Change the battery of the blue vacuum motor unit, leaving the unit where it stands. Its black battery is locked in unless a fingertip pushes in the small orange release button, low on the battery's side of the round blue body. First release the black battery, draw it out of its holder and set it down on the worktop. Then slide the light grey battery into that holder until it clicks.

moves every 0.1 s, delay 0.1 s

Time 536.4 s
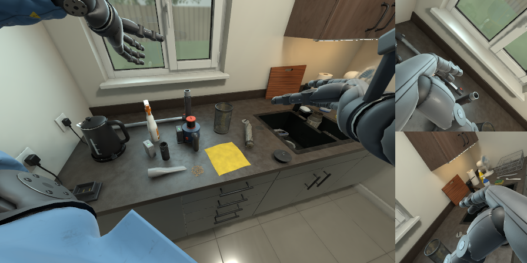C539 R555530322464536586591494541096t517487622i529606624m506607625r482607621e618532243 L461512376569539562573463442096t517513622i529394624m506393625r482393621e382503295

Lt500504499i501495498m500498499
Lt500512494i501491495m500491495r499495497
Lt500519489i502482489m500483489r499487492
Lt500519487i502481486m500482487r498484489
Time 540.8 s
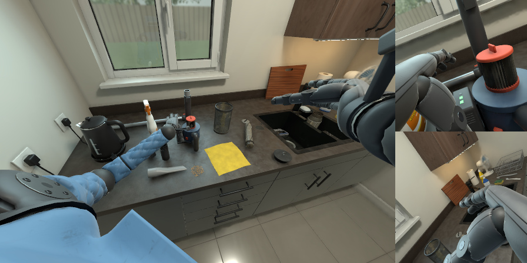C539 R555530322464536586591494541096t517487622i529606624m506607625r482607621e618532242 L472622414521586547529540413096t517537607i532370606m506369607r480370604e417601311

hold
hold
L500498499
hold
L500497498
L500496498
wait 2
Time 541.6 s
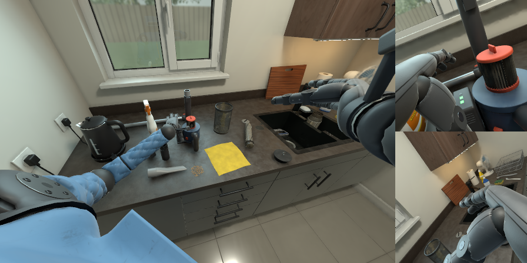C539 R555530322464536586591494541096t517487622i529606623m506607625r482607621e618532242 L472622414521586547529541413096t517537607i532370606m506369607r480370604e417600311

hold
L506507503t500497502i499505504m500504504r500504503
L511516508t500493506i499510508m500509508r501509508
L513519510500500501500t500489509i499513510m500512510r501511510
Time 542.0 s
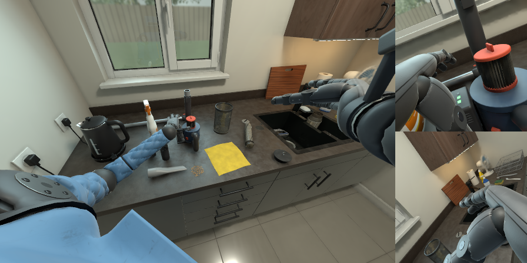C539 R555530322464536586591494541096t517487622i529606624m506607625r482607621e618532243 L474625415521586547529541413096t517535607i532373609m506371609r480372606e418601311

L513516509t500489508i499505504m500506504r501509508
L511513506500500500500t500496504i499505504m500506504
L509509504t500499501m500503502
Lr500501500
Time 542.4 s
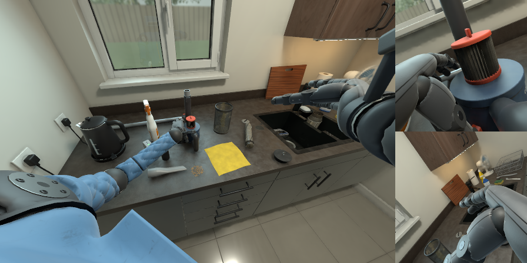C539 R555530322464536586591494541096t517487622i529606624m506607625r482607621e618532242 L479632419520586547528541413096t517525616i530382616m506381617r481382615e426603312

Lt500499500
Lt500498500
L500499498t500497502i500504501m500502501
Lt500499500i500504502m500503502r500503502
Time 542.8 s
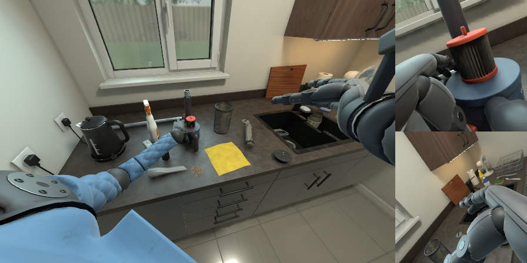C539 R555530322464536586591494541096t517487622i529606624m506607625r482607621e618532242 L480633419520586547528541413096t517524616i530384618m506383618r481383615e428603313

Lt500494503i499509505m500508505r501508505
Lt500492503i499509505m500512505r501512506
Lt500491504i500501501m500512504r501512504
Lt500495503i500497498m500511502r501511502
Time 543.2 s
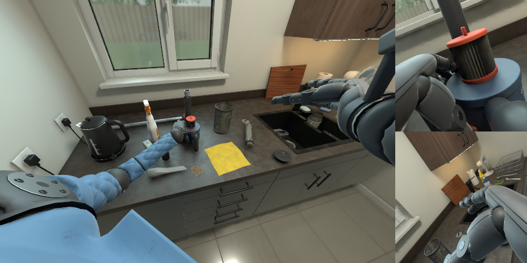C539 R555530322464536586591494541096t517487622i529606624m506607625r482607621e618532242 L480632419520586547528541413096t517517620i530390621m506393624r482392620e428603313

Lm500511500r501511500
L500499499t500496501m500505500r500501500
Lt500499500m500505500r500498500
Lt500496501i500503501m500500501r500499500
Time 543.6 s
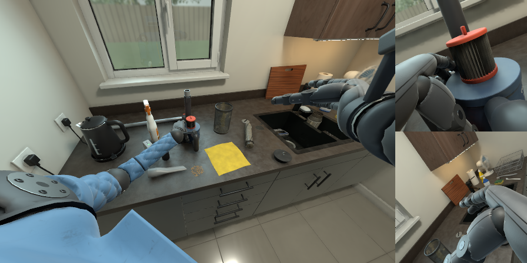C539 R555530322464536586591494541096t517487622i529606624m506607625r482607621e618532242 L480633419520586547528541413096t517514621i530386619m506404624r483400621e428603313

Lt500492502i500505502m500501500
Lt500489503i500506502m500501500r500502501
Lr500503501
Lt500487504i499508504m500505500
Lr500502500
hold
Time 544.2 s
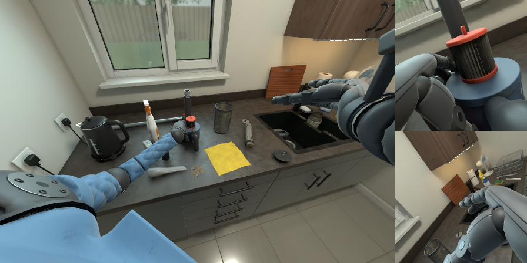C539 R555530322464536586591494541096t517487622i529606624m506607625r482607621e618532242 L480633419520586547528540413096t517513622i530389620m506406625r483400621e428603313

R500499499 Lr500502500
hold
Lt500484504i499509503m500501500r500503501
L500500498503500501500t500473505i499514505m500504500r500504501
L501501497505500503500t500463504i499520505m500507499r500505501
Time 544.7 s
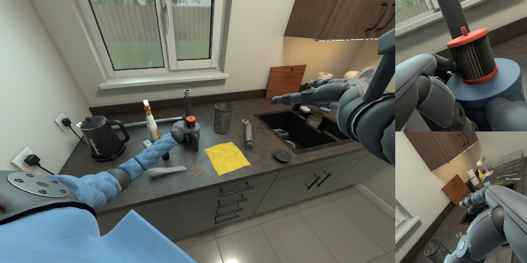C539 R555530322464536586591494541096t517487622i529606624m506607625r482607621e618532243 L480632419520586547528541413095t517512622i530390621m506410625r483401621e428603313

Li499520505
Lt499465503i498524507m500506499r500503500
L500501499502500501500i498526507r500503500
Lt499467502i498527507m500505500r500504500
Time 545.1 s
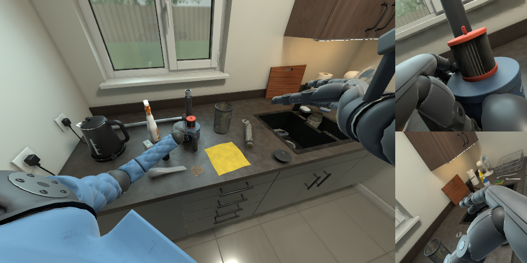C539 R555530322464536586591494541096t517487622i529606624m506607625r482607621e618532243 L480632419519585550528544415085t517504624i530389621m506415624r483405621e429604312

Lt500472501i499522506
Lt500481502i499515505m500502500
L501499498t500494501i500505502m500500499r500499500
L500498498500501500500t501501500i500499500m500499500r500498500
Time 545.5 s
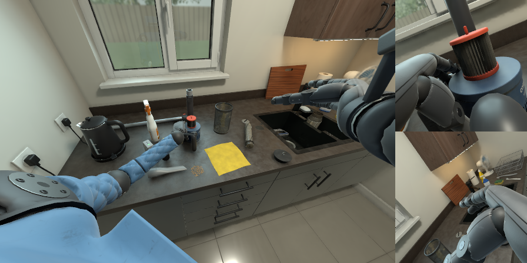C539 R555530322464536586591494541096t517487622i529606624m506607625r482607621e618532242 L480632419519584550528544415083t516502625i530389621m506417624r483408621e429604312

L496493497497502498500t501502500m500498500r500497500
L491488497494502496500t501503499i500499499m500497500r500497500
L488489496490503493500t500503499i500497498m500497500r500496500
L487494496487504491500t500506498i501493496m500492500r499492500
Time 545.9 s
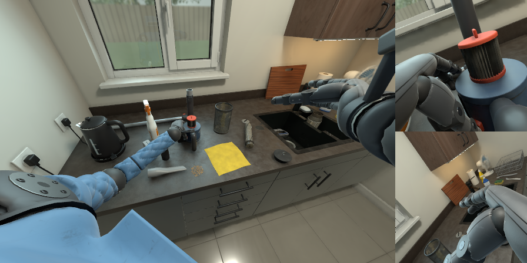C539 R555530322464536586591494541096t517487622i529606624m506607625r482607621e618532242 L477630418524587544528537411086t517505624i530390622m506414624r483404621e425602312

L487497496485504490500t500511496i501488493m500481500r499488498e482482510
L488497497485504490500t500508497i501492495m500475498r499489498
L488497497485504490500i500497497m500480497
L489498496486504491500i500501500m500493499
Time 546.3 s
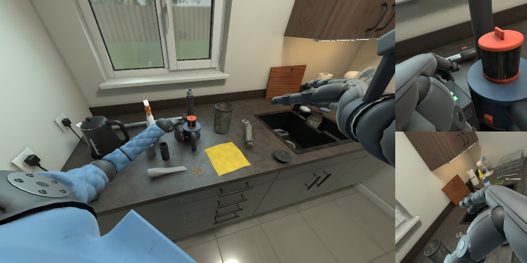C539 R555530322464536586591494541096t517487622i529606624m506607625r482607621e618532242 L472630417538590522526512404096t517514621i530384619m506391623r482392620e417596316

L493497497492502494500i500503501m500501501
Li500503501m500503501
L501499498499500500500i500502500m500502500
Lt501501500i500501500
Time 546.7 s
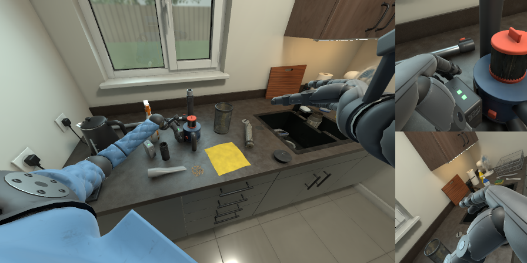C539 R555530322464536586591494541096t517487622i529606624m506607625r482607621e618532242 L470629416545588511524500403096t516515620i529392623m506389623r482391620e414592318

Li500498499
L500498498
hold
L500498498501496500500t500494502i499506501m500505501r501505501
L500498498501490500500t500489503m500511501r501511501
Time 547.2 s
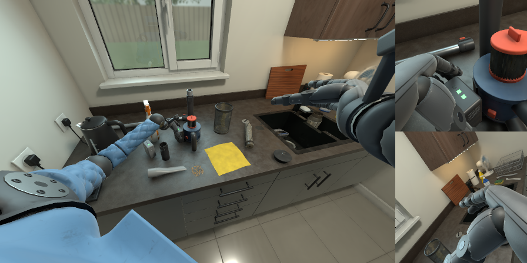C539 R555530322464536586591494541096t517487622i529606624m506607625r482607621e618532242 L470629416545589511525500403096t517516621i529395624m506390623r482391620e415592318

L499499497500486500500t499489503i500502501m500511502
L499498497500484500500t500499501i500498500m500497500r500503501
L499497498501483500500t500478504i499510501m500506501r500501500
L499498498501483500500t501461502i498524501m500511501r500502500
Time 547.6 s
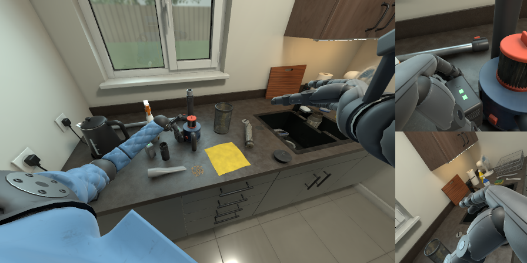C539 R555530322464536586591494541096t517487622i529606624m506607625r482607621e618532242 L469629416542588521545500411091t517507623i528401626m506397625r483400621e418595317

L499499498500487500500t503444495i498532498m500519500
Lt503458493i498527496r501506500
L500498499t503471494i498525497m500507499r501508500
L499498499501500500500t503480497i499520499m500504500
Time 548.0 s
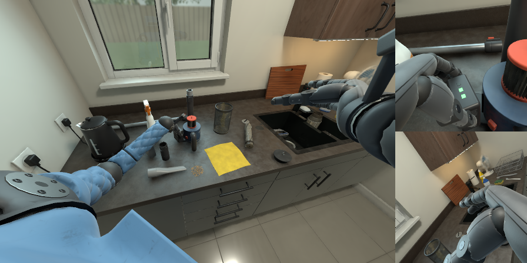C539 R555530322464536586591494541096t517487622i529606624m506607625r482607621e618532242 L469630416538588527558500418060t515485626i528409626m506408625r483405621e422598316

Lt504489499i499515500m500502500
Lt504497500i499509500m500499500
Lt504482498i499519499m500502500
Lt504461492i498529497m500508500
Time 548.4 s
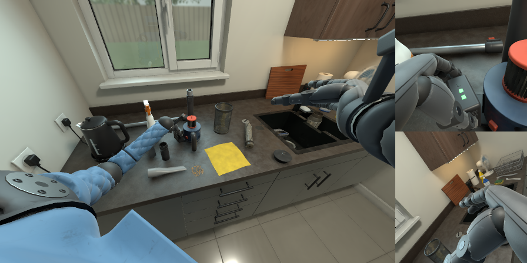C539 R555530322464536586591494541096t517487622i529606624m506607625r482607621e618532242 L469630416538588528558500418062t517489626i527411625m506409625r484410621e422598316

Lt504456489i497531496m500510499
Lt505455486i497535494m500513498r500502500
L499493498t507455486m500514498r500504500
L498486498i497536494
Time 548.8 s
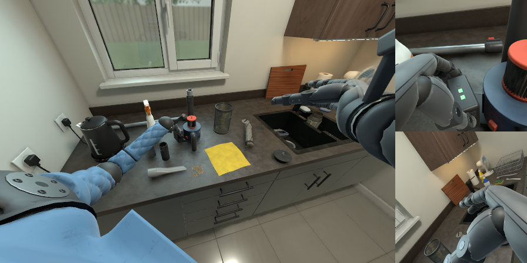C539 R555530322464536586591494541096t517487622i529606624m506607625r482607621e618532242 L469630415538588527558500418059t514487625i527411625m506410625r484411621e422598316

L496481499t509455486
L495479498500500500500
L497483498
L499490498
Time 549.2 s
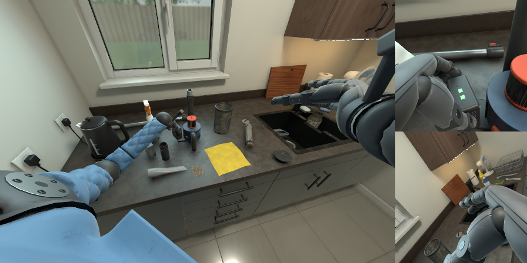C539 R555530322464536586591494541096t517487622i529606624m506607625r482607621e618532242 L467623415538588527558500418059t515487625i527411625m506410625r484413621e420596316

hold
hold
L505502487500507500500e490500496
L510506476500514500500e482501490
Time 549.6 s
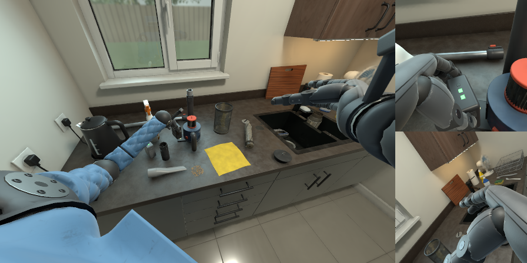C539 R555530322464536586591494541096t517487622i529606624m506607625r482607621e618532242 L467622415539588527557500418059t515487625i527411625m506410625r484413621e420596317

L513507471500517500500e481502487
L513506471500517500500e483501488
L514506471500516500500t509455486e484500489
L515505471500516499500e484498490
